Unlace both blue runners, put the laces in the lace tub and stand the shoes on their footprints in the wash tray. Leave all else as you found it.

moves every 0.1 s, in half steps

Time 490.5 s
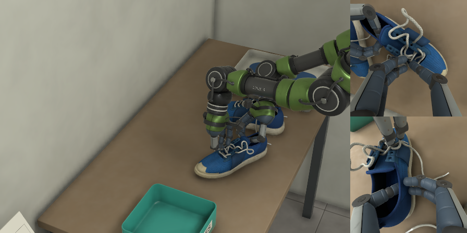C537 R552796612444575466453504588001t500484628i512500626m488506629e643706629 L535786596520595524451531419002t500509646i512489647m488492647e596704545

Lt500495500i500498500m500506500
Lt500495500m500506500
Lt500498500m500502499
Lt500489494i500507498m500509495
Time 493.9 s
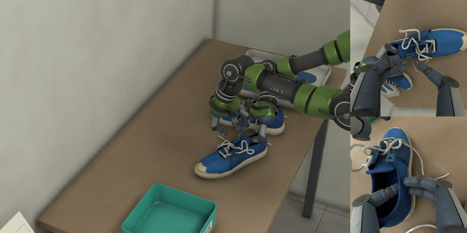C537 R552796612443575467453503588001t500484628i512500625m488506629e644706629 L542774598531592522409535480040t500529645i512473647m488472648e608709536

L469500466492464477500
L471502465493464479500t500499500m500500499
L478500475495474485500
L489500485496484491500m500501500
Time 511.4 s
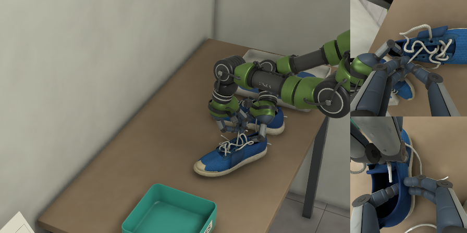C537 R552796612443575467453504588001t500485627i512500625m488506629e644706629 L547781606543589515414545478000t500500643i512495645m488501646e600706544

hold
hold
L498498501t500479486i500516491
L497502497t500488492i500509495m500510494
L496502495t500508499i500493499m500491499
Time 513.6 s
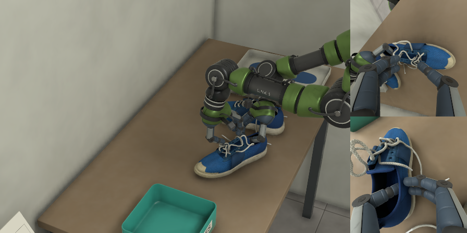C537 R552796612443575467453504588001t500485628i512500625m488506629e644706629 L538774591538589524420545460036t500527645i512474647m488474646e602708537

L515508484494442483500t500492500i500507500m500506500
L523510479491418475500t500493498i500505499m500505499
L526512475490410474500t500498500i500503500m500502500
L526512475490406472500t500496500i500505500m500504500
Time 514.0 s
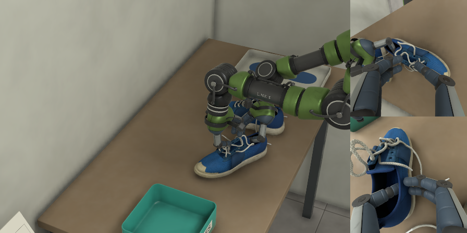C537 R552796612443575467453504588001t500485628i512500625m488506629e644706629 L541775589537586535445551434024t500520644i512479646m488479646e603708536

L526512475490406472500t500498502
L526512475490406472500t500497500
L526512475490406472500t500495498i500505499m500504499
L527512477490408472500t500485494i500512496m500512497
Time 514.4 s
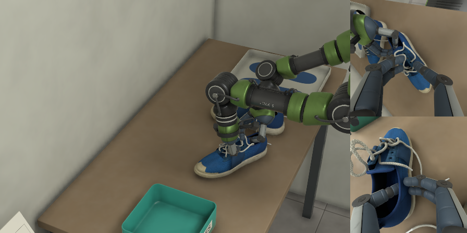C537 R552796612443575467453503588001t500485628i512500625m488506629e644706629 L545777585528583548494552415017t500517645i512484646m488483646e605709533

L526514480490414474500t500498500i500502500m500501500
L521518488493430479500t500494498i500505498m500505498
L518526501493450485500t500508503i500494502m500495502
L512532512496472491500
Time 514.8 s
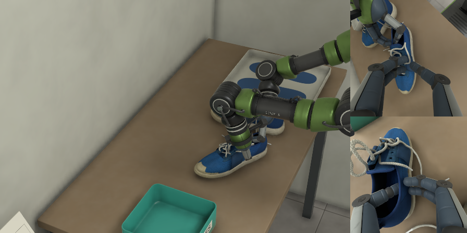C537 R552796612443575467453503588001t500485628i512500625m488506629e644706629 L548779583518582554533547418005t500511643i512489645m488488645e609710530

L511534519
L507526516
hold
hold
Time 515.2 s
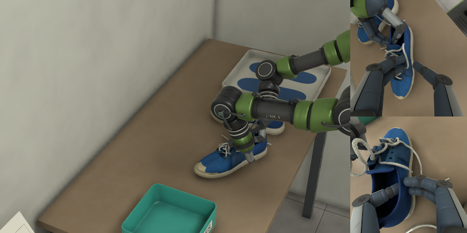C537 R552796612443575467453504588001t500485628i512500625m488506629e644706629 L550784586516583554541544420016t500517645i512485646m488484647e608709531

hold
hold
R505520498 Lt500496500i500504500m500505500
R505522498 L500502500
R505524498 Li500504500m500505500
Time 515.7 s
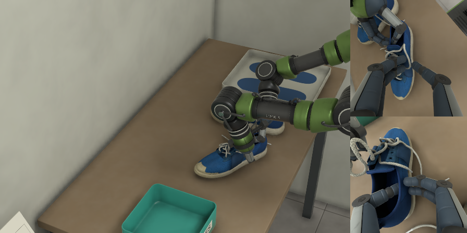C537 R552796612443575466453504588001t500485628i512500625m488506629e644706629 L550785586516583554541544420010t500514645i512487646m488488647e608709531

Lt500496500i500505500m500505500
Lt500496500m500505500
Li500505500m500505500
R505522498 Lt500496500i500505500m500506500
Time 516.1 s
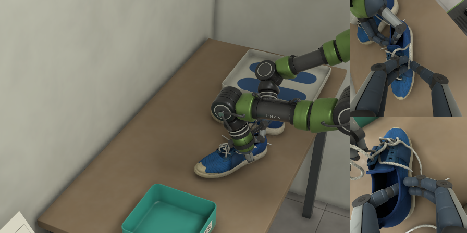C537 R552796612444575466453504588001t500484628i512500625m488506629e643705629 L550785586515583554541544420002t500510645i512492647m488492647e608709531

Lt500496500i500505500m500506499
Lt500496500i500505500m500507499
Lt500495500i500506500m500507499
Lt500494500
L500500500t500494498i500506498m500507497
Lt500482491i500515493m500516492
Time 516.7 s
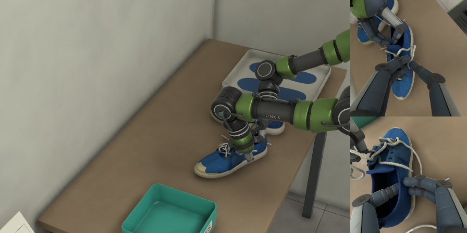C537 R552796612444575466453504588001t500484628i512500625m488506629e643705629 L550785586515583554541544420000t500509647i512495648m488494649e608709531

Lt500473484i500523488m500524487
Lt500471481i500524486m500526485
Lt500473483m500525486
hold
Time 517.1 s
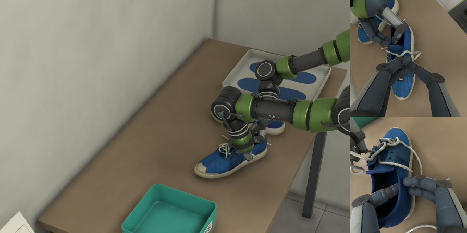C537 R552796611444575466452504588001t500484628i512500625m488506629e643705629 L550785586515583554541545420000t500504645i512498647m488497647e608709531

hold
L501500497500508500500
L499500498498518501500
L498500496496530502500
L497500497496538500500
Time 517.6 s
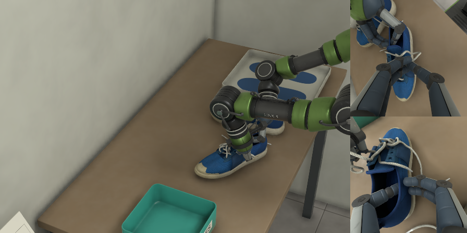C537 R552796611444575466452504588001t500484628i512500625m488506629e643705629 L549785586519583552534544417000t500504645i512498647m488497647e606709532

L495500498496544500500
L495500498496548500500
L495500498495552502500
L495500498495552502500
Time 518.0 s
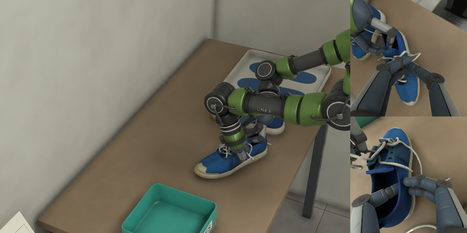C537 R552796611444575466452504588001t500484628i512500625m488506629e643705629 L549785585531584544512542410000t500504645i512498647m488498647e601708535

L496500500495552502500
L496500500494552501500
L496500500494552501500
L494500501494552501500
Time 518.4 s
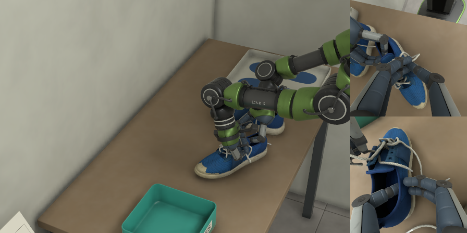C537 R552796611444575466452504588001t500484628i512500625m488506629e643705629 L548785585542586531486540409000t500504645i512498647m488498647e597706539

L496500500495552502500
L496500500495552502500
L496500500496554502500
L496500500496552500500
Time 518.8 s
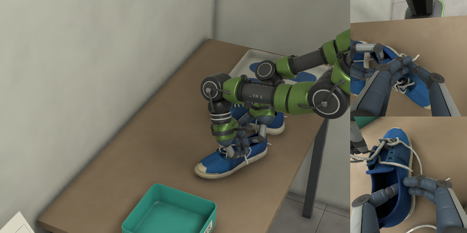C537 R552796611444575466452504588001t500484628i512500625m488506629e643705629 L548785585548587515460537416000t500504645i512498647m488498647e595704543

L496500502496552500500
L496502502495552502500
L496502502495552502500i500521488
L496502502495552502500
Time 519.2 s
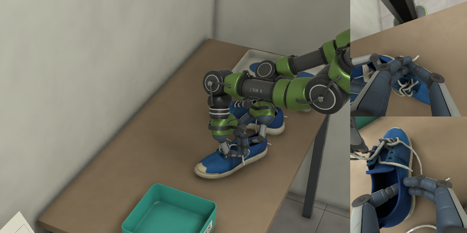C537 R552796611444575466452504588001t500484628i512500625m488506629e643705629 L547785584549587501440535429000t500504645i512498647m488499647e595703546

L496502502494552501500
L498502501496552500500
L498502501496552502500
L498502501496550502500
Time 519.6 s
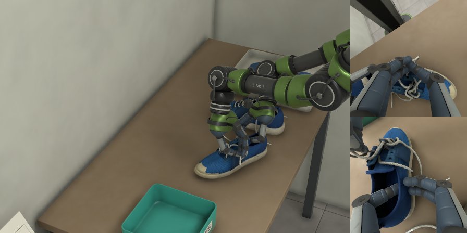C537 R552796611444575466452504588001t500484628i512500625m488506629e643705629 L547785584546587483420533451000t500504645i512498647m488499647e595703548

L499500498496536502500
L500498496
L501496493
L500498491
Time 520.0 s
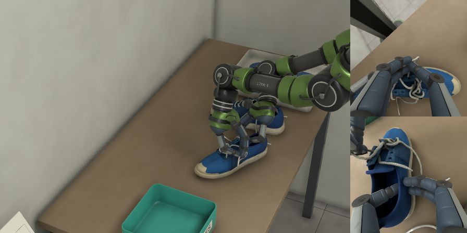C537 R552796611444575466452504588001t500484628i512500625m488506629e643705629 L546785584542587474412532463000t500504645i512498647m488499647e597704548

L502498490
L502498490500500500500
L502498490
hold
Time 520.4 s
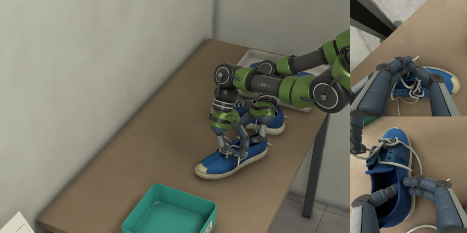C537 R552796611444575466452504588001t500484628i512499625m488506629e643706629 L546785583542587475412532464000t500504645i512498647m488499647e598704547

L503500492
R504522500
hold
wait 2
L499500492
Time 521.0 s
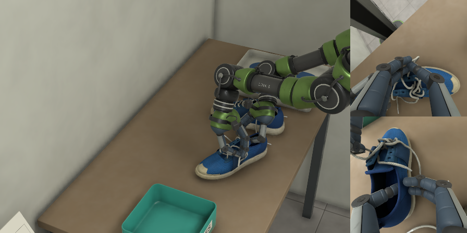C537 R552796611444575466452504588001t500484628i512499625m488506629e643705629 L547785583542587475412532464000t500504645i512498647m488499647e598704547

L497500488
L496498486
L495498485
Ri500497499 L494498483
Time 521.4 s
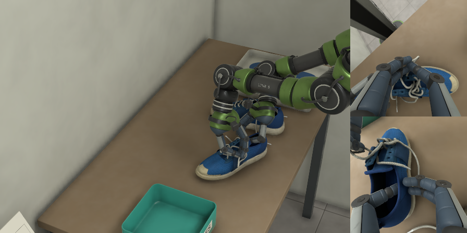C537 R552796611444575466452504588001t500483628i512499625m488505629e643705629 L546784582542587475412532464000t500504645i512498647m488499647e598705546

L494498483
L495498485
hold
hold
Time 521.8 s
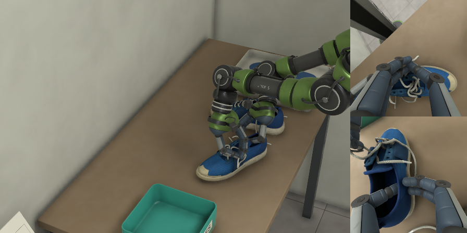C537 R551796611443575466452504588001t500483628i512498625m488505629e643705629 L545784581542587475412532464000t500504645i512498647m488498647e598705546

Rm500491494
hold
hold
hold
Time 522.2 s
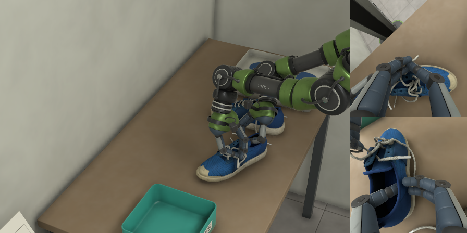C537 R551796611443575466452504588001t500483628i512498625m488505629e643705629 L545784581542587475412532464000t500504645i512498647m488497647e598705546

hold
hold
hold
L496498486
L494498483
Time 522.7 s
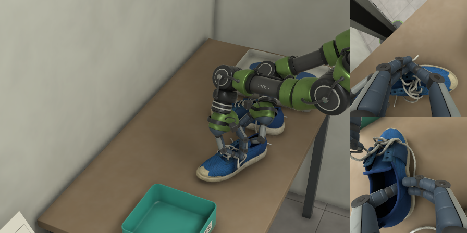C537 R551796611443575466452504588001t500483628i512497625m488505629e643705629 L545784581542587475412532464000t500504645i512498647m488497647e598705546

L494498481
L492498477
Rt500518489 L492496477
L491496475
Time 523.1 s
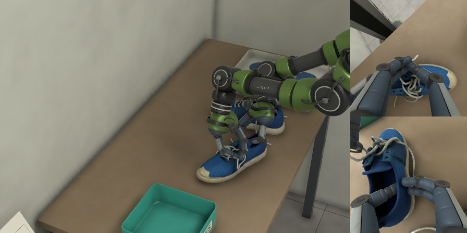C537 R551796610443575466452504588001t500482629i512497625m488504629e643705628 L545784580542587475412532465000t500503644i512498647m488495648e598705545

L492496477
hold
hold
hold
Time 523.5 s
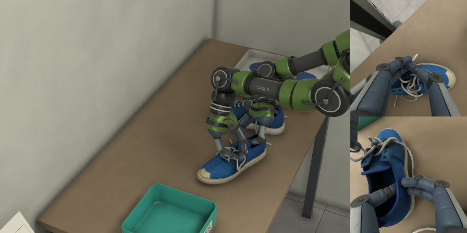C537 R551796610443575466453504588001t500481629i512496624m488504628e643706628 L544784579542587476412533465000t500503644i512498647m488494649e598705545

hold
hold
hold
hold
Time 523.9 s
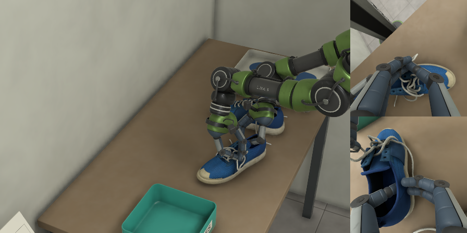C537 R551797610443575467453504588001t500481629i512496624m488504628e643706628 L544784579542587476412533465000t500503644i512498647m488494649e598705545

hold
hold
hold
hold
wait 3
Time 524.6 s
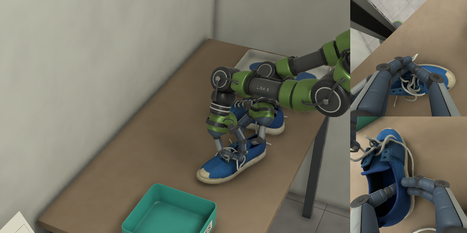C537 R551797610443575467453504588001t500481629i512496624m488504628e643706628 L544784579542587476412533465000t500503644i512498647m488494649e598705545

hold
hold
hold
hold
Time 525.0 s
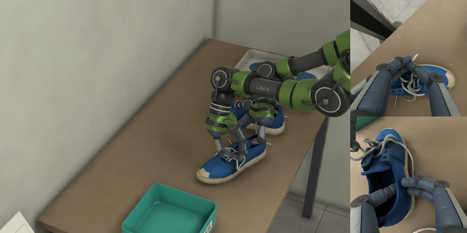C537 R551797610443575467453504588001t500481629i512496624m488504628e643706628 L544784579542587476412532465000t500503644i512498647m488494649e598705545

hold
hold
L499498492
L501498497
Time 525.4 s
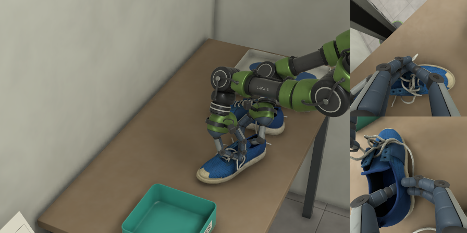C537 R551797610443575467453504588001t500481629i512496624m488504628e643706628 L544784579542587475412532465000t500503644i512498647m488495649e598705545

L504500505
L504500509
L505500511
L505500511
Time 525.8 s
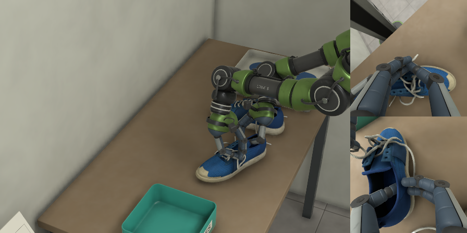C537 R551797610443575467454504589001t500482629i512496624m488504628e643706628 L545784580542587475412532464000t500503644i512498647m488496648e598705546

L504500509
L503500507
hold
hold
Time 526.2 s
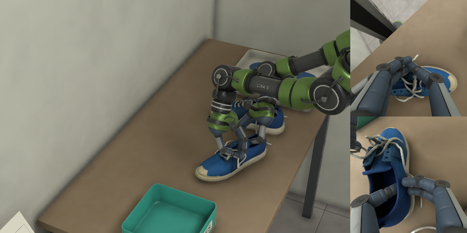C537 R551797611443576467454504589001t500482629i512497624m488504628e643706628 L545784581542587474412532464000t500503644i512498647m488498647e598704546

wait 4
L502500504
hold
hold
hold
L501496502501498497500
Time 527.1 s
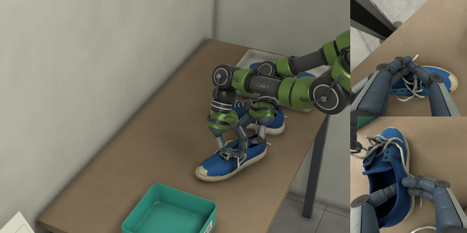C537 R551797611443576467454504589001t500482629i512497624m488504628e643706628 L545784581542587474412532464000t500503644i512498647m488499647e598704547

L500494504505494496500
L497490508508490494500
L496488511510488493500
L495488513
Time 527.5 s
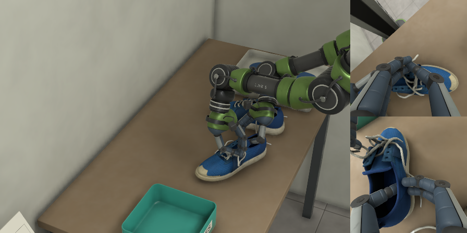C537 R551797611443576467454504589001t500482628i512497624m488504628e643706628 L545783582545587479415535461000t500503644i512498647m488499647e597704546

L493488514504494498500
L494490516
L492490517
hold
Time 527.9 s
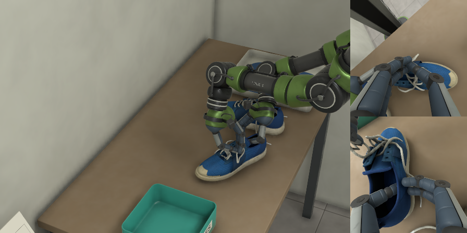C537 R551797611443576467454504589001t500482628i512497625m488504628e643706628 L544781584547587482416537460000t500503644i512498647m488499647e595703547

hold
hold
hold
L499500503
L496498506
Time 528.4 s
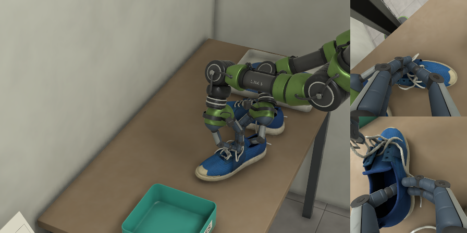C537 R551797611443576467454504589001t500482628i512497625m488504628e643706628 L543781585547587482416537460000t500503644i512498647m488499647e595703548

L493498508
L491498509
L487500510497502497500
L485502511493504494500
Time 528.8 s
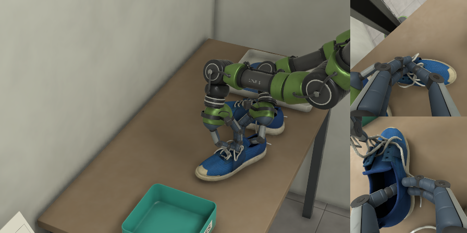C537 R551797611443576467454504589001t500482628i512497625m488504628e643706628 L542781586547586482416537460000t500503644i512498647m488499647e593702550

L485504511490504492500
L485504511489506490500
L485504511489506490500
L485504511489506490500
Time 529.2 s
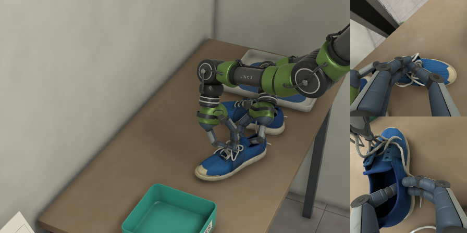C537 R551797611443576467454504589001t500482628i512497625m488504628e643706628 L540782588551582475417539460000t500503644i512498647m488499647e586697556

hold
hold
hold
hold
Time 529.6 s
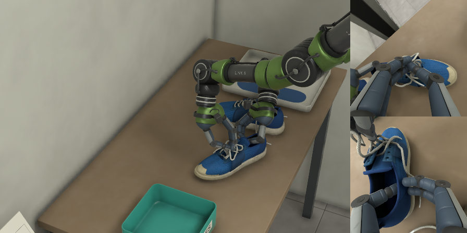C537 R551797611443576468455504589001t500483628i512498625m488505628e644706628 L539782588553580472418541460000t500503644i512498647m488498647e582693560

hold
L496498502509496505500
L496498502518492510500
L498500501528488514500
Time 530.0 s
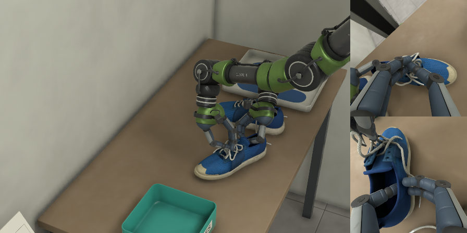C537 R551797611443576468455504589001t500483628i512498625m488505628e644706628 L539782589552582477418541460000t500503644i512498647m488498647e583695558

L498500501533486516500
L497500499536482517500
L497500499539482518500
L500500500539480520500
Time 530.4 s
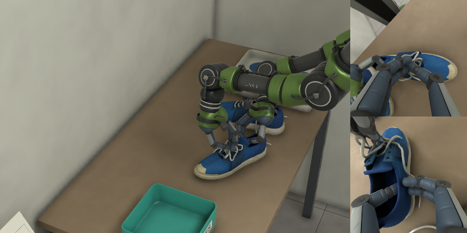C537 R551797611443576468455504589001t500483628i512498625m488505628e643706629 L539783589546589498418541461000t500503644i512498647m488498647e592702548

L500500500542480521500
L499500498542478521500
L503502497539480520500
L504502498528486514500
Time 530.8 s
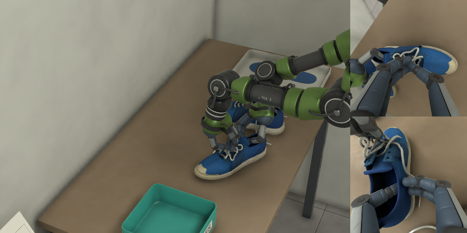C537 R551797611443576467454504589001t500483628i512498625m488505628e643706629 L538783589536591520418541461000t500503644i512498647m488499647e602707538

L504500498517492508500
hold
hold
hold
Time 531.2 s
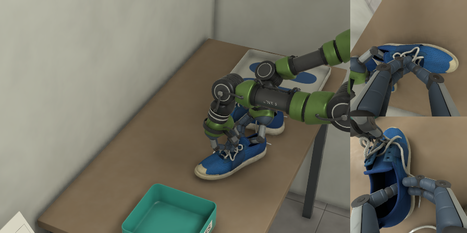C537 R551797611444576467454504589001t500483628i512498625m488505628e643705629 L539783589532591528417541461000t500503644i512498647m488500647e606709535

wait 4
L500500500
hold
hold
L502498504491504495500
L502494505481508493500
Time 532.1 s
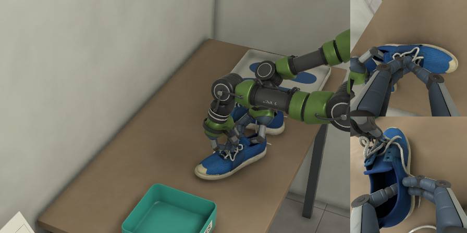C537 R551797611444576467454504588001t500483628i512498625m488505628e643705629 L539783589533591526418541461000t500503644i512498647m488500647e605709535

L502492510473514488500
L504490514469518485500
L504490514467518484500
L507488515466518487500
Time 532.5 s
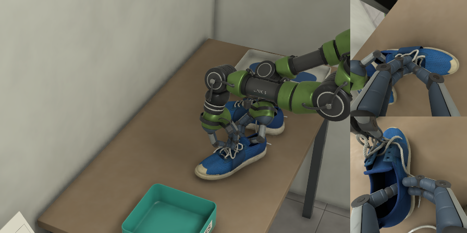C537 R551797611444576467453504588001t500483628i512498625m488505628e643705629 L539782591542591507417541462000t500503644i512498647m488500647e598706542

L506488513465516490500
L507488515464516492500
L507490515463514495500
L507490515465514496500
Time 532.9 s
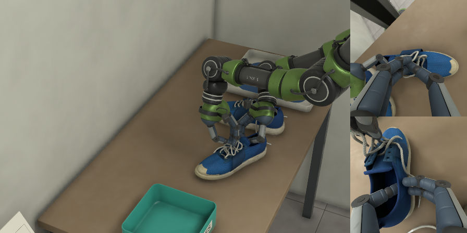C537 R551797611444576467453504588001t500483628i512498625m488505628e643705629 L540780592545588485416537461000t500503644i512498647m488500647e592701551

L504492509474510496500
hold
L501498502
hold
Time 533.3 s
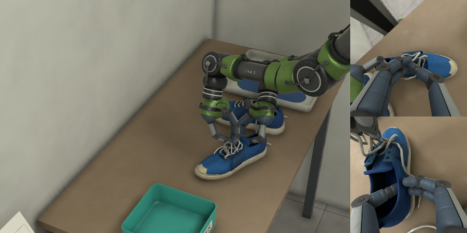C537 R551797612444576467453504588001t500483628i512498625m488505628e643706629 L541780593546586476415535461000t500503644i512498647m488500647e589698556

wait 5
L498496501
L497494503
L495494504
L496494506m500519488
